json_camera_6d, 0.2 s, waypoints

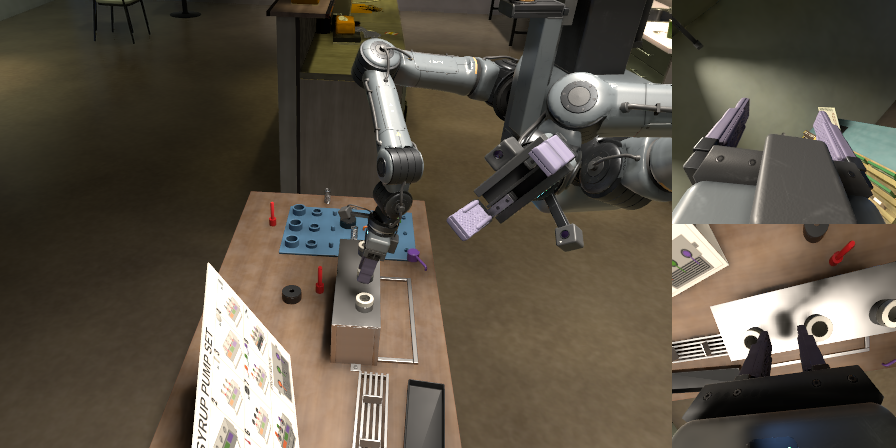R 68 112 1314, -26 81 53, 10 -52 85, 38. L 160 -28 543, -52 24 -82, -61 58 55, 94. Base. Camera 1748, 3 -85 -53
{"right": {"position": [0.068, 0.112, 1.314], "rotation": [-0.961, -0.269, -0.056, 0.097, -0.522, 0.848], "gripper": 0.038}, "left": {"position": [0.160, -0.028, 0.543], "rotation": [-0.603, -0.783, 0.154, -0.607, 0.576, 0.547], "gripper": 0.094}, "base": [0.000, 0.000, 0.000]}

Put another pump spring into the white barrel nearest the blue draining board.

{"right": {"position": [0.067, 0.084, 1.357], "rotation": [-0.966, -0.257, -0.016, 0.122, -0.512, 0.850], "gripper": 0.038}, "left": {"position": [0.160, -0.029, 0.543], "rotation": [-0.603, -0.783, 0.153, -0.608, 0.575, 0.547], "gripper": 0.094}, "base": [0.000, 0.000, 0.000]}
